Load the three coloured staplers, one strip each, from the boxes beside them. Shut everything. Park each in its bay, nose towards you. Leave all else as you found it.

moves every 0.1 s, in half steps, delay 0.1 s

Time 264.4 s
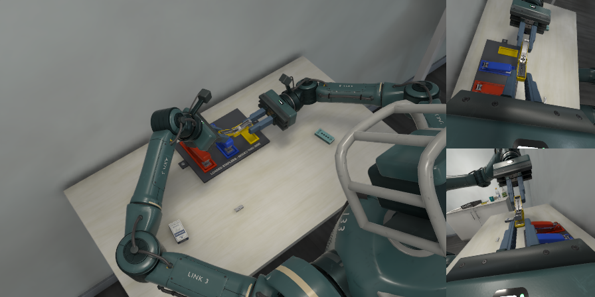C554 R509750445419500441441500581018e622730453 L493743436556571542559501420018e455715339

hold
hold
hold
hold
L504502501498502499512
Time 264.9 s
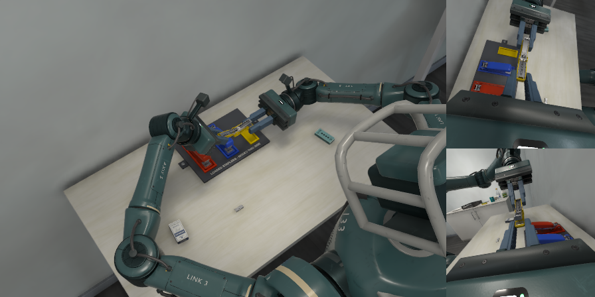C554 R509749445419500441441500581018e622730453 L493744436556571542559501420018e455714338

hold
hold
hold
hold
hold
L492482494491500516500
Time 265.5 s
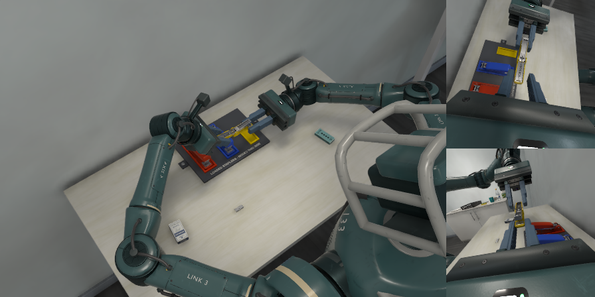C554 R509749445419500441441500581018e622730453 L493744436557571541559500419030e455714339

L483466485480500530500
L485460469472500542500
L493472452466500547500
L506484430463500550500
L521498414465500548497
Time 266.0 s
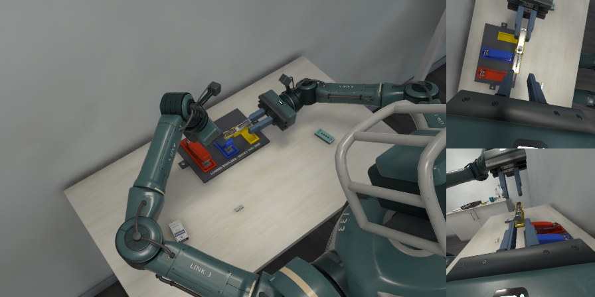C554 R509749445419500441441500581018e622730453 L491737428532592523558500419030e458698344

L527522406467500545496
L526544410472500539500
L519576430482500524497
L514602451e488530489
L510614463
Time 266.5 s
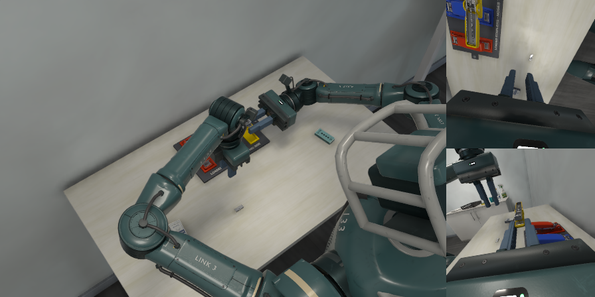C554 R509749445419500441441500581018e622730452 L498749407500600501559501419023e458695343

L509610467
L509590474
L506564482
L503538490
L502520494
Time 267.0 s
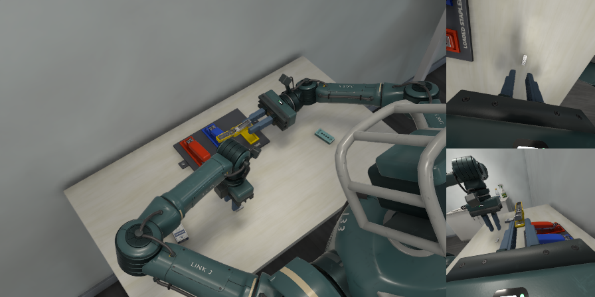C554 R509749445419500441441500581018e622730452 L499772400500600500559500419023e455705340

hold
L500502500
hold
L500500500
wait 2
L508514506500500500497
L515528513500498500496
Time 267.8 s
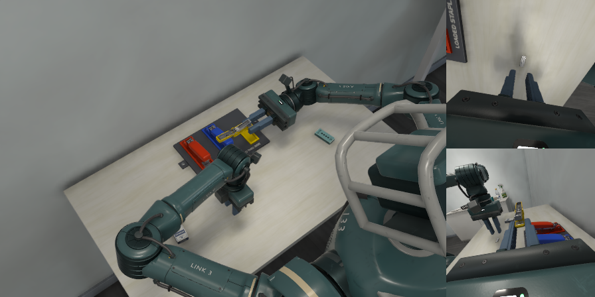C554 R509749445419500441441500581018e622730452 L500774400500600500559500419023e456706341

L516532512
L508526506
L502516501
L500506500
hold
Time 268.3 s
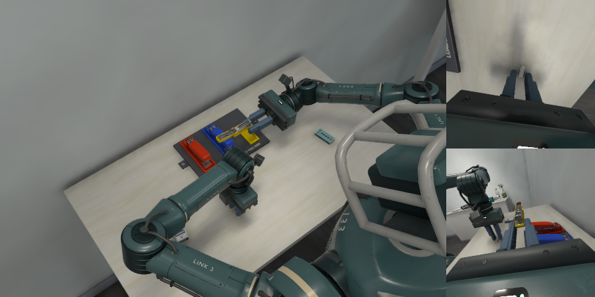C554 R509749445419500441441500581018e622730452 L502780402500600500559500420019e457709344

L500500500500500500497
hold
hold
L500500500500500500497
hold
